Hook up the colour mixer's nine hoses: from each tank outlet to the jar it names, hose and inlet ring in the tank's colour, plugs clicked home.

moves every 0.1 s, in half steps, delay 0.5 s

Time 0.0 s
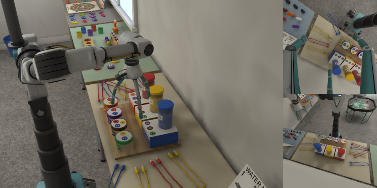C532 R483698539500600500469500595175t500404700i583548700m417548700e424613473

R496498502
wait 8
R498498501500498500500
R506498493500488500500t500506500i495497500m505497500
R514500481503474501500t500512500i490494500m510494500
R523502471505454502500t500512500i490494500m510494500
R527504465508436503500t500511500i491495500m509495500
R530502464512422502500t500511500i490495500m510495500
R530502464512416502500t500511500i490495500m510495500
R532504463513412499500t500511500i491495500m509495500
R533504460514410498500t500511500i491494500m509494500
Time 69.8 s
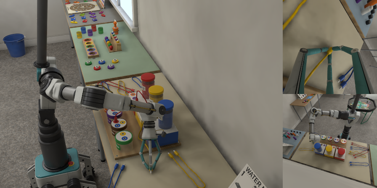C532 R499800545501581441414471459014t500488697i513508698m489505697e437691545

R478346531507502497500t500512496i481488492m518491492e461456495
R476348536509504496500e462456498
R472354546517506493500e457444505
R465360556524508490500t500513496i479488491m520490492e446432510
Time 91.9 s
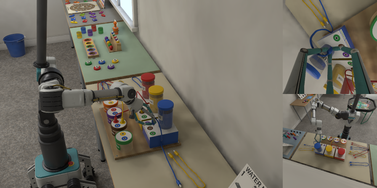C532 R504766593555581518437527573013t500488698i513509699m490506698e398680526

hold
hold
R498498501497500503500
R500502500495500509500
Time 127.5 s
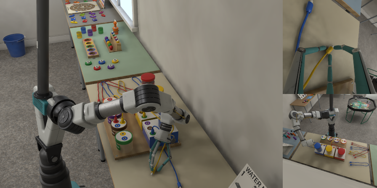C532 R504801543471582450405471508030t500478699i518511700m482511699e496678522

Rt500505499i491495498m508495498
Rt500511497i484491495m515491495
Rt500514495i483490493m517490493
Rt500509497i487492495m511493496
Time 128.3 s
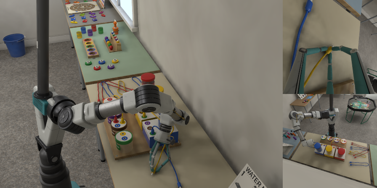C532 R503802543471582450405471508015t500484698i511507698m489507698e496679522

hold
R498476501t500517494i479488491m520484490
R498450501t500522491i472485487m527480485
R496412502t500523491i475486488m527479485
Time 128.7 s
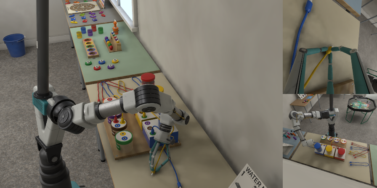C532 R503802543471581450405471508013t500485698i510506697m490508698e496678522

R493384503i478487489
R490362506m528478484
R487350510500500500500t500523491
R486344512503500501500
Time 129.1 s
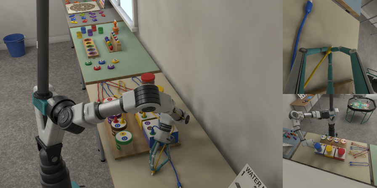C532 R503800543471582450405471508010t500485698i506504696m490507698e496678522

R483344516503498503500e449452467
R478344520509494507500m527477484
R474346526515490509500
R466348534525484513500
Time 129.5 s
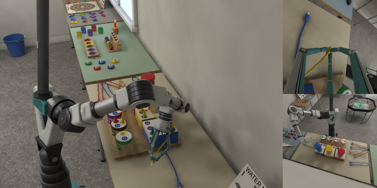C532 R503781543471582451405471508009t500486697i505504696m490507698e489669516

R457356542536476518500i479487490m526476484
R448378558551466524500
R441406572564458528500
R444438588572452526500
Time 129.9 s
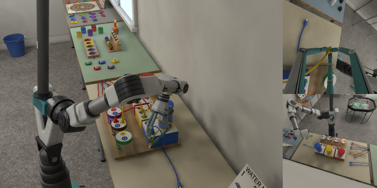C532 R500754546471584454405469505009t500486697i505504696m490507698e479660510

R451466601576450522500i481488490m526475483
R464490610579448517500
R477508611581448512500
R487528603583450507500
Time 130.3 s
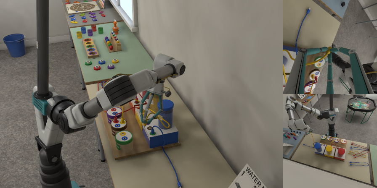C532 R493732556467589469410461482009t500485697i505504696m490506698e472656502

R494550589583452502500
R495582565581456497500t499524490i482488491m527475483
R492610542574460495500
R477630518554472495500i475484486m531483484
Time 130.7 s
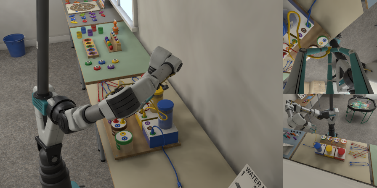C532 R485727575460592499427468440009t500485698i505504696m489506698e474664495

R461636501533484495500
R439622489516494496500t500521492i479487489m526485487
R423600482t500515496i486492494m517486492
R420572479502500499500t500516495i485493493m517484491
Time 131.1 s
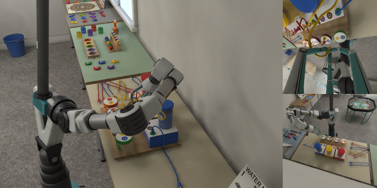C532 R483736591455584529449503414009t500485697i505504696m489506698e481680489

R430552482t500493504i509506506m492498504
R454528489t500497503i505505506m495496504
Rt500499503i505504505m496496503
R493502499t500503501i500502503m502496501
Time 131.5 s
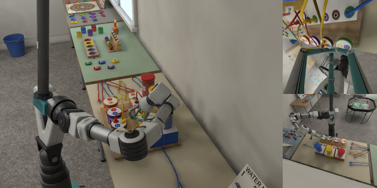C532 R477758592453578541458521412000t500491695i498498693m499507695e482702479

Rt500505500m505497499
Rt500506500
Rt500505500i498500499m504498499
Rt500506500
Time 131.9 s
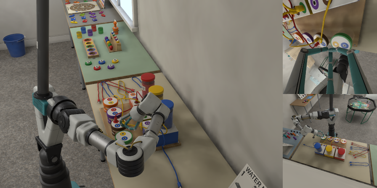C532 R466767589453578542458522412004t500487699i504501699m493505700e479716473

Rt500505498i492496497m508495497
Rt500505498
Ri492495497
Rt500505498m508495497
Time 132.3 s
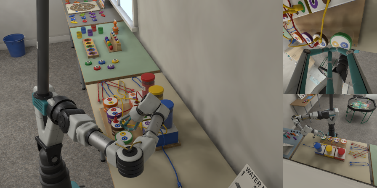C532 R466767589453578541458522412000t500492700i505502701m495503700e478717473

hold
hold
hold
hold
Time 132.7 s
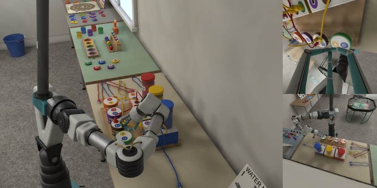C532 R466767589453578541458522412000t500494700i504502700m495503700e478717473

hold
Rm507496497
hold
R496488502500502500500i493496497
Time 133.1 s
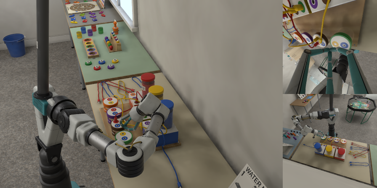C532 R466767589453578541458522412000t500494700i505502700m495503700e478717473

R496466506496504502500
R498448512490514506500
R499438518476532514500
R498442522464550524500t500504498
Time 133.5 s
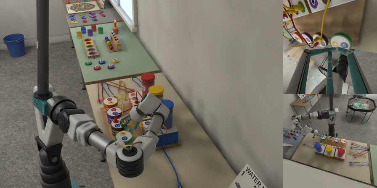C532 R466767589453578541458522412000t500494700i505502700m495503700e478717473

R497448525455562527500
R498456527452568531500m506496497
R498462527450570530500
R500468526450572530500i494496497m506496497
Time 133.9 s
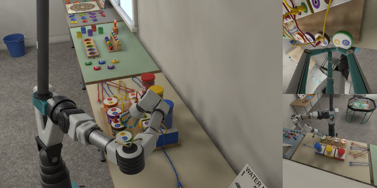C532 R466762590454579541453518413000t500494700i505502700m495503700e479714474

R501470528449572528500
R499472529451574527500
R499476529450574525500e491416551
R499478529451574523500e489422552
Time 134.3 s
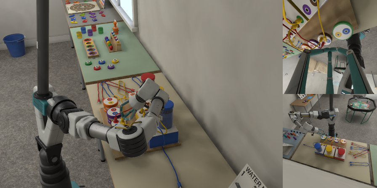C532 R466754594455581536425487435000t500493699i505502700m495502700e481698479

R499484529451574523500
R500488530450576521500
R500492530452576520500
R501498528451578518500
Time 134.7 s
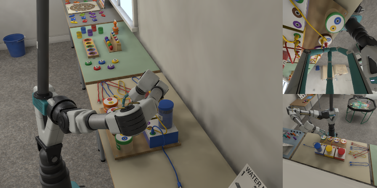C532 R467749598455584531411460479000t500493699i505501700m495502700e481680488

R500504526452578516500e490454558
R499512524452578516500e507482549
R499524524452578516500e527508543
R501542523455574512500e537520543
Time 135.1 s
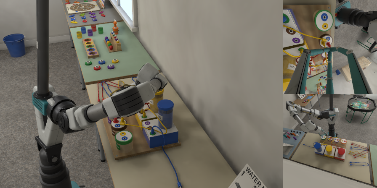C532 R467747603456586525419450532000t500493699i505501700m495502700e478665498

R501566523461564510500e546532544
R498580520473548507500m505496497e548540538
R497584514484528504500e544540532
R497570508
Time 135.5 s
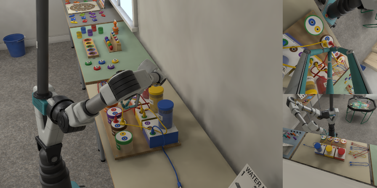C532 R468748607458589519450459576000t500493699i505501700m495502700e475655509

R496550502i495497497
R496534500
R498518501t500504498
R498508501
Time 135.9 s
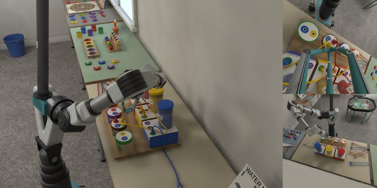C532 R468760610458590514483477596000t500493699i505501700m495502700e482659517

hold
hold
Rt500504499
hold
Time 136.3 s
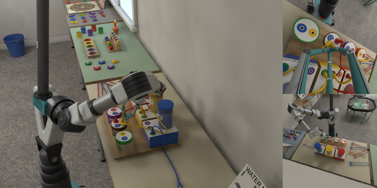C532 R468769611458590514485478596000t500493699i505502699m495502699e486663521

hold
R492502497t500503499i496498498m504497498
R489506494t500496499i503502499m497501499
R485508491t500489500i512507500m488506500
R485508491t500486501i515509501m485508501
R485508491500502500500t500490501i511507501m489507501
R485510491
R485510491
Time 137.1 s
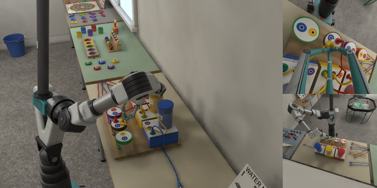C532 R468770611459590514485478596000t500493699i505501699m495502699e486663521

R485510491
R489516494i499500500m501500500
R492522497t500501500
R496524500
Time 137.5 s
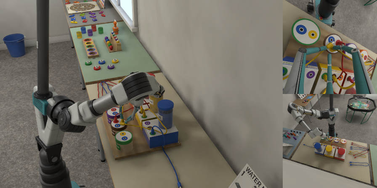C532 R466771609459590514486478596029t500479700i518510700m482509700e486663520

R496520500i499500500m501500500
R494510500499504498500
R491506499499510498500
R488504498499514498500
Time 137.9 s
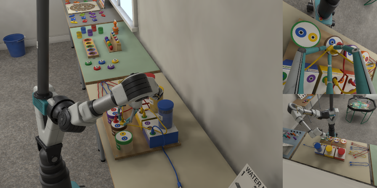C532 R464774608459590515486478597030t500479699i519510700m481510700e486664519

R484504498500516500500t500501500i497499499m501499500
R484504498502520506500t500505499i492496498m506496499
R484504498505522511500t500507498i490494497m508494497
R486504497507522517500i492495498e513544449
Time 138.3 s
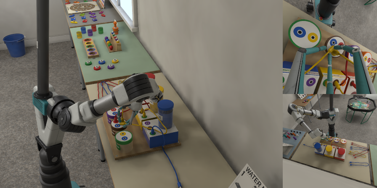C532 R464777608458590515487478597030t500479699i520512700m482510700e487665520

R487504499510518518500m505497498
R486504502511514517500
R486504504511510515500t500504499m505499499
R492502501506506510500t500503499i495498499m506498498
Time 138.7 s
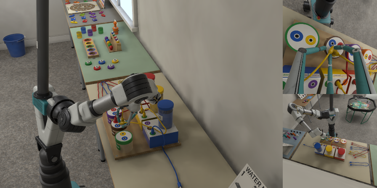C532 R462777608460590519496477597027t500480699i519511699m485509699e486664518

Rt500504499i494497499m508497498
R496500502501502502500t500505499i492496498m508495497
Rt500505498i490496497m509495496
Rt500506498i489495497m511494496
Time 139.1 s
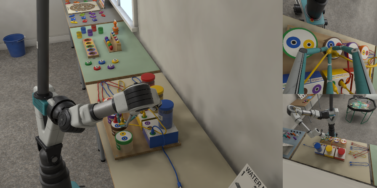C532 R460778608454584528509473596017t500485698i514507697m488506698e488671510

Rt500507497i488495496m512494495
hold
Rt500507498
R496486500t500510497i484492494m516491493
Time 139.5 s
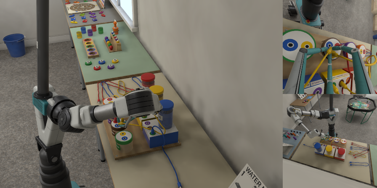C532 R460778608451581532513471595015t500486698i514507697m489506698e489674507

R496464500t500511497i483492494m517490493
R497432499t500512496i481491493m519490492
R497402499e469476467
R498380494504494498500
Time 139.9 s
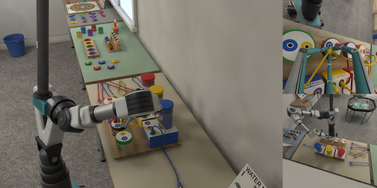C532 R460778608451581532513471595015t500487697i514507697m489506697e489675507

R498366490510484494500
R498372486521468487500
R499396483532448478500
R499428483540434472500t500513495i480490491m520489491
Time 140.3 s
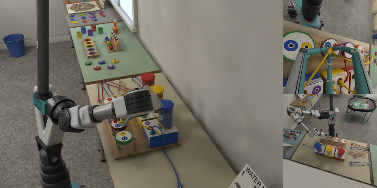C532 R460773608451581532513471595014t500487697i513507697m489505697e487672506

R502452484543428469500t500511496i482491492m519490492e511554463
R500466485545426468500e514558466
R499474483545426468500
R499480483545426468500
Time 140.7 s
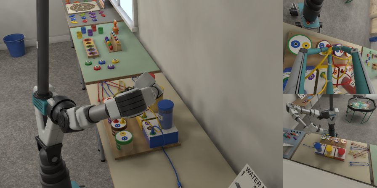C532 R460752607451581532505465594014t500487697i513507697m489505697e480668498

R499484481544426466500
R500488480544426466500
R500492480544426466500
R499496481544426466500
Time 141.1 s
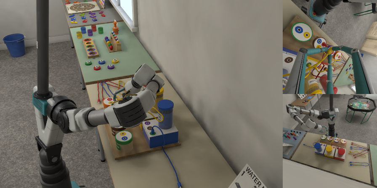C532 R460742604452581533462447575014t500488697i513507697m489505697e480675492

R499500481544426464500
R499502481544426464500
R501504482544426464500
R501508482544426464500
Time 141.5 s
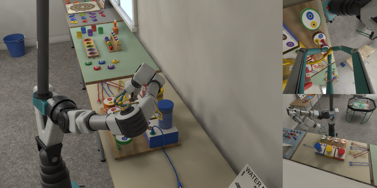C532 R461739601453581534426443535014t500488697i513507697m489505697e481683487

R501512482543426463500
R499516483543426463500
R499520483543424463500
R499532483541424463500
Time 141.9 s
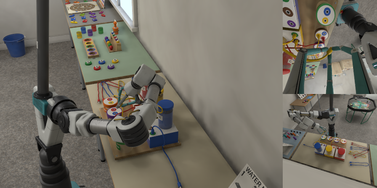C532 R461739597454581536411457484014t500488697i513507697m489505697e482690484

R499546483541424463500t500514496i480489492m520490492
R499566483536434468500
R499586483529450475500
R498596486519468483500
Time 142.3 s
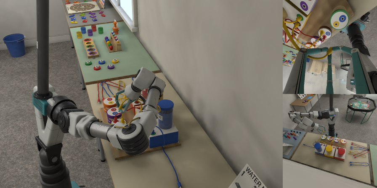C532 R462741594456582537422485439014t500488697i513507697m489505697e482697480

R499590492
R498570496
R497550499
R496532500
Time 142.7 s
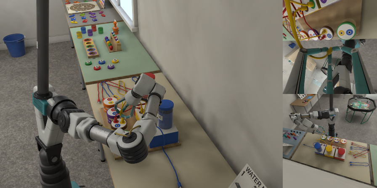C532 R463749591456582538456517412013t500488697i513508698m489506697e481705477

R498516501
R498506501
hold
hold
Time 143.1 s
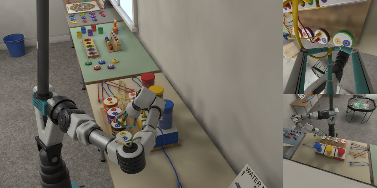C532 R463764589457581539470527409013t500488697i513508698m489506697e480714474

hold
R496498502499500498500
R496502502498500494500
R494506502496500491500
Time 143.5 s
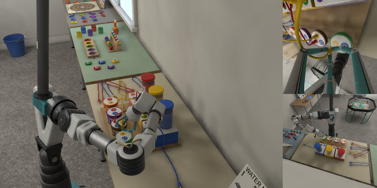C532 R463769589457581538470527409013t500488697i513508698m489506697e479715474

R495508504494500490500
R493510505494500490500
R495510504494500492500
R494512502
R496510500
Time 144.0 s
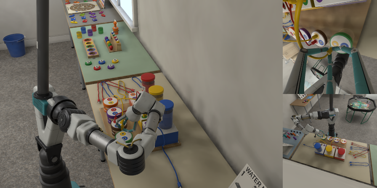C532 R463769589457582538471527408013t500488697i513508698m489506697e480715474

R497512499
R498510501
R498512501
R498510501
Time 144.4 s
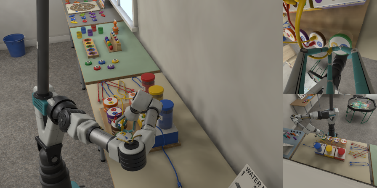C532 R463771590462586535472526407013t500488697i513508698m489506697e481711476

R498510501
R496510502t500516494i477487490m523487490
R496512502t500519493i474485488m527485488
R496512500t500522491i471483486m530484485
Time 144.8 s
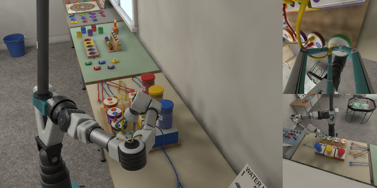C532 R463773590463586535472525407013t500488697i513508698m489506697e481711476

R496514500
hold
R496508500
R496508502
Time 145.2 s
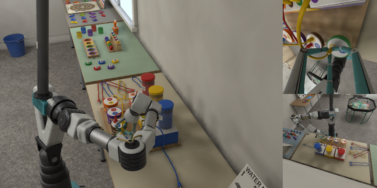C532 R463775590463586535472526407013t500488697i512507697m489505697e481712476

hold
hold
R496502502m531484486
R496496502496500495500t500518494i476486490m526487489e504502500
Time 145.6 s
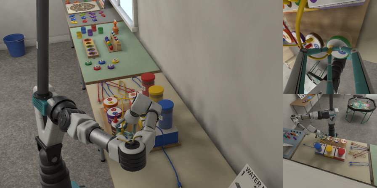C532 R463776589463586535472526407012t500488697i512507697m488505697e481712476

R492486506481500480500t500506499i489493497m512495497e523444534
R486474508464500461500t500495502i502500501m498503501e538370582
R481464512451500449500t500493502i505502502m495505502e543310629
R480460515449500445500t500495502m496504502e529302659
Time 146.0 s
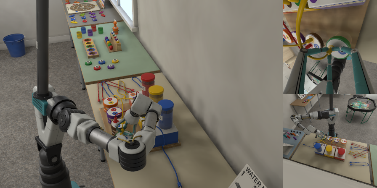C532 R463776590463586535472526407012t500488697i511507697m488505697e481712476

R483470511458500457500t500497501i503502501e514350637
R489482509472500470500t500500501i498499500m501499500
Rt500502499i497499499m503498499
Rt500508497i490495497m510494496
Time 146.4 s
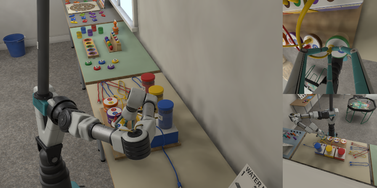C532 R463775589475594524475517405016t500485698i512507698m488506698e485703482

Rt500505500i497499500m504498500
Rt500503501i498499501m502499501
Rt500497501i499499502m500500502
Rt500503499i496497499m504498499
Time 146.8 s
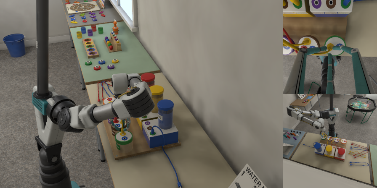C532 R462771590499600501477501403023t500482700i515508699m485509700e488673507

Rt500508498i491495497m509495497
Rt500509497i492495496m509495496
Rt500507498i494496498m506496498
hold
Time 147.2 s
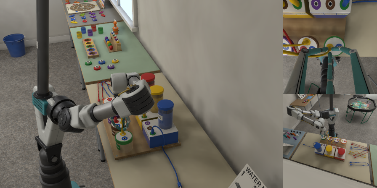C532 R463771590500600500477500403012t500487700i511506699m489506699e488672509

R497502499
R497506499
R497514499
R499520498
